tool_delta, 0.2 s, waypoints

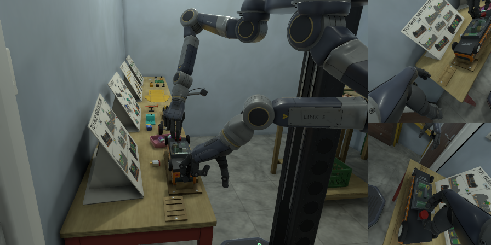R -18 411 1000, -1 100 0, -26 0 -97, 28, tips 15 25 124, 24 69 125, 7 68 126, -10 40 66, -22 39 60. L 66 375 602, 0 100 0, 95 -1 -30, 90, tips 15 6 124, 24 -100 126, 7 -100 125, -10 -41 66, -22 -39 59. Base. Camera 530, 1 34 94, 100 -2 0

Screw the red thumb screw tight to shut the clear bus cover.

R503499501500501490499t500500500i500499500m500499500r500500500l500500500 L501501499500500500500i500500500m500500500r500500500l500500500 B500500500
